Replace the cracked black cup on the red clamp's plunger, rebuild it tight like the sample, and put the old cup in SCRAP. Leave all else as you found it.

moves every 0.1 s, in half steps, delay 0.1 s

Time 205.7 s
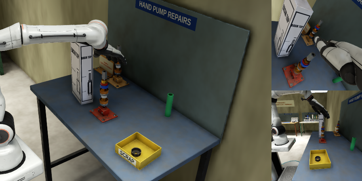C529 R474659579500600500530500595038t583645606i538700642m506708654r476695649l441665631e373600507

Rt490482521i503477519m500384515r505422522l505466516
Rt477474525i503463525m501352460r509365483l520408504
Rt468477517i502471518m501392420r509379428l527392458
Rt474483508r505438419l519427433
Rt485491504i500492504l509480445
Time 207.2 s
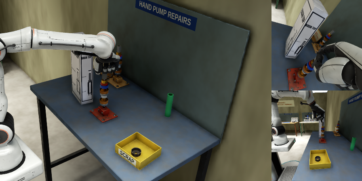C529 R473669583501600505504495600000t547611634i542659671m507557591r486553584l469553577e380601510

R523502528i500495502
R528498515
R531498503
R535500492
R530500478i495495502
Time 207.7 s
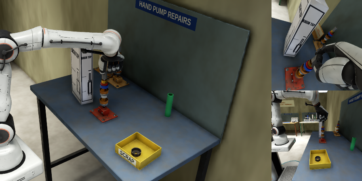C529 R479671589501600500502500600000t547611634i545659671m507557591r486553584l469553577e388602514

R522500466i494492503
R508498462500502500500i496490504
R493498462
R482496472
R473498481i501500500
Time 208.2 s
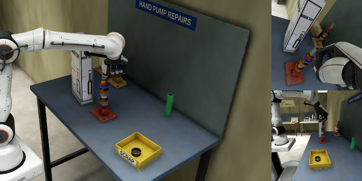C529 R482671581501600500504500600000t547611634i538651674m507557591r486553584l469553577e389602513

R468498492i503502499
R468498503i504503499
R473498516i503504498
R481500527i503506498
R492500532
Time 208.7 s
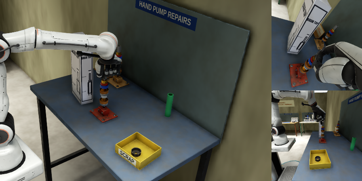C529 R475671582501600500503500600000t547611634i541648675m507557591r486553584l469553577e383601511

R505500533i501509497
R516498527i499509497
R529500518i498508497
R533500504i496504499
R534500493
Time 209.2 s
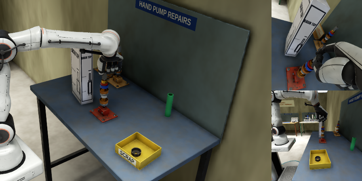C529 R478671589501600499502501600000t547611634i544661670m507557591r486553584l469553577e387602513

R526498481i496498501
R519500473i498495502
R508500468i499494502
R493500468i500495502
R482498472i501494502
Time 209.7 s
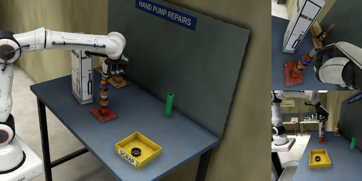C529 R483672583501600500504500600000t547611634i539660671m507557591r486553584l469553577e390602514

R472498480i502495502
R466498493i503495502
R463502505
R469504519i505502499
R479500528i505503499
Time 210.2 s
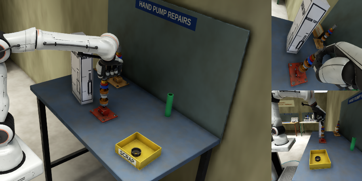C529 R476672580501600500504500600000t547611634i538650675m507557591r486553584l469553577e383601511

R490500533i505505498
R504500535i502507498
R518500528i500507497
R528500520i500509497
R532500506
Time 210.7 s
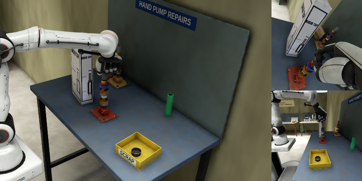C529 R476672588501600500502500600000t547611634i546656672m507557591r486553584l469553577e385601513

R534500493i497502499
R528500482i496499501
R520500472i495497501
R510498474i496496502
R502498486i498494502
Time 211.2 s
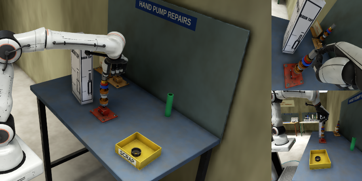C529 R483672585501600500503500600000t547611634i541663669m507557591r486553584l469553577e391602514

Ri499495502
Ri500494502
Ri501495502
R495500491i501495502
R490500478i501496502
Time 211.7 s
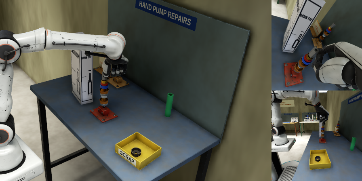C529 R483672584501600500504500600000t547611634i539656672m507557591r486553584l469553577e391602514

R481498474i502496502
R473498481
R468498494i503500500
R467500505i503502499
R473498516i502503499
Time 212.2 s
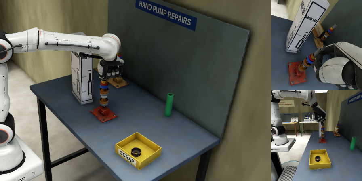C529 R477672580501600500504500600000t547611634i540651674m507557591r486553584l469553577e385601511

R480498524i502505498
R492500532i501507498
R506500531i500507498
R517500525i499508497
R527500517i498506497
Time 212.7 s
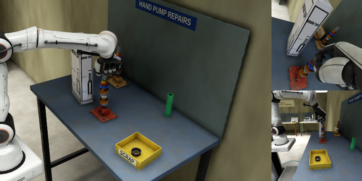C529 R475672587501600499502500600000t547611634i544655673m507557591r486553584l469553577e384601512

R532500506i496504498
R534500493i496500500
R528498482i497499501
R519500473
R509500467
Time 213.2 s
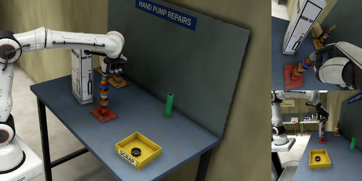C529 R482672587500600500503500600000t547611634i541664669m507557591r486553584l469553577e391602515

R496500465i499494503
R483498470i500492503
R472498479
R467498491i503494502
R462498501i505493503
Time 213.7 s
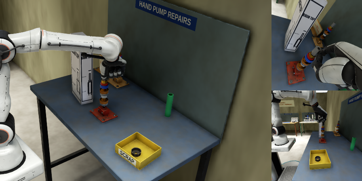C529 R480672580501600500506500600000t547611634i532660671m507557591r486553584l469553577e387601512

R459498503i508492503
R459500499i512492503
R464484497501478503500i517492503
R470460498501460503500i521491504
R473440507502446501500i525489504
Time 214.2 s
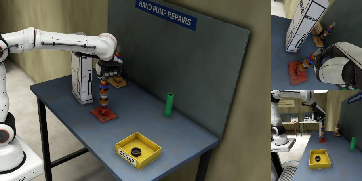C529 R476672580501600498507502600000t547611634i520660670m507557591r486553584l469553577e381601510

R472426518508442501500i531488505
R468424541514438502500i537489505
R489494495501500498500i540490504 B500500500
Ri541492502
Ri536490502
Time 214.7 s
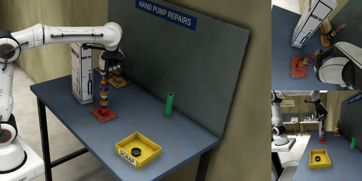C529 R480668580507599485500515599000t547611634i525662670m507557591r486553584l469553578e388602514

Ri533484504
Ri532484503
R482498501i531484503
R488496497i531483503
R496494494i530481504
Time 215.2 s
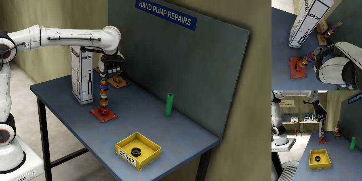C529 R480669580505599490500510599000t547611634i527661670m507557591r486553584l469553578e386601513

R501494492
R502494490
R496494489
Ri521477505
Ri519472507
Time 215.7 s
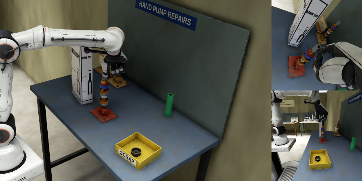C529 R484670579505599490499510599000t547611634i539665668m507557591r486553584l469553578e389602514

R485492493i518470507
Ri518469508
R487494499i517468508
R490494507i517467508
R493494510
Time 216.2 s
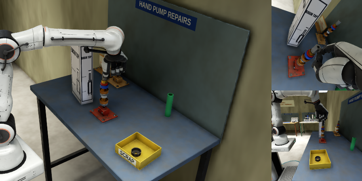C529 R484669580506599490500510599000t547611634i540661670m507557591r486553584l469553578e389602514

R496498509i511476505
R512500512i493513498
R517502512i490519497
Ri491518496
Ri493510497
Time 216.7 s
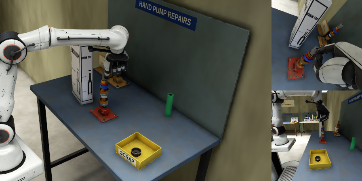C529 R485669582504599490492510599000t547611634i547647675m507557591r486553584l469553578e395603516

Ri495508498
Ri496506498
R499496502502498501500i497507498
R508496501504486502500i498508497
R516496503504474502500
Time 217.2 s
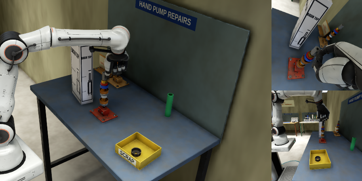C529 R486669582504600491489509599000t547611634i539652673m507557591r486553584l469553578e396604517

R520498505505468502500i501508497
R519498506505466504500i502507498
R520498509505466504500i503507498
R521500516505466504500i504505498
R520502518506464507500i504505498
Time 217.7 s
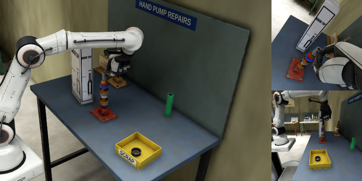C529 R492669584504600496460505591000t547611634i539657672m507557591r486553584l469553578e409609521

R520504520504464506500
R519504522504466506500i503505498
R517504525502466505500i503505497
R515504524502466505500
R513504525502468505500
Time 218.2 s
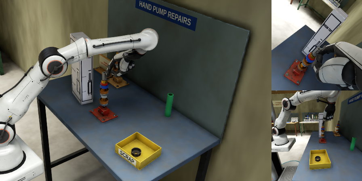C529 R498670590500600500432500574000t547611634i542657672m507557591r486553584l469553578e428622530

R505502518500480504500i501504498
R499500508499492502500i500503499
hold
hold
R499492497498504499500i500503499
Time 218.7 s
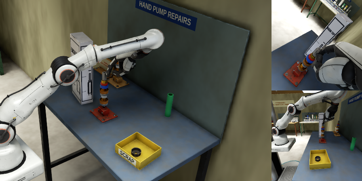C529 R499671593498600501423498564000t547611634i542657672m507557591r486553584l469553578e438634535

R502484495499508497500
R501470494499508497500i499502499
R500462496499508497500
R499460497499508497500i499498501
R499464497499506497500i500497501
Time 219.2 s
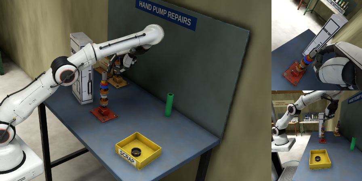C529 R500665592499600500428500569000t547611634i541659671m507557591r486553584l469553578e438634535

R499476497499504497500i500497501
R498492499
hold
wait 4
R496498498
hold
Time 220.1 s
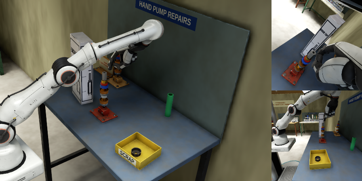C529 R500661592501600500429501571000t547611634i541656672m507557591r486553584l469553578e439635535

hold
hold
R478500510500496500500
R455500521500494500500
R432496533500492500500
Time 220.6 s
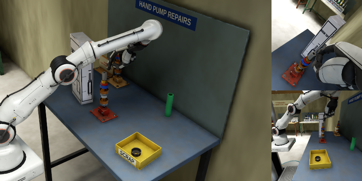C529 R497661594500600499428500569000t547611634i541656672m507557591r486553584l469553578e437633535

R424496538503492499500
R423496540503492499500
R425496539500492500500
R437496533500492500500
R453498522502492501500
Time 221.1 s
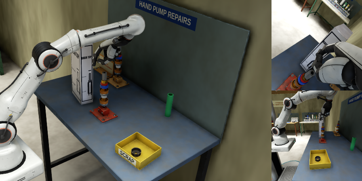C529 R478661604501600499423501564000t547611634i541656672m507557591r486553584l469553578e421619535

R475498511
R493498501
hold
R499498497
hold
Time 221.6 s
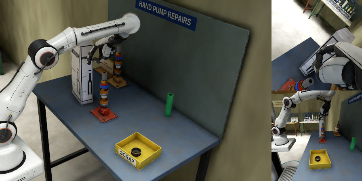C529 R474661607501600500421500562000t547611634i541656672m507557591r486553584l469553578e417617536

Rt500491511i499499501m500499506
Rt496461534i496497503m500501533r500501502
Rt488422544i494494504m500536574r500500502l501500502
Rt478391530i494493504m501582577r500502507
Rt482419511m502580550l501502505
Rt486448496m502552513r500501504
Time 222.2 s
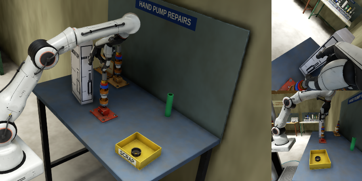C529 R474661607501600500421500562060t536538680i535651676m507588664r486554586l469553579e418617536

Rt494479495m501525500r500501502l500501504
Rt496489497r500501502l501500502
Rl501501502
Rt499507501i500498501m500495500r500501502
R499504497t500514501i500492501m500488500r500501502
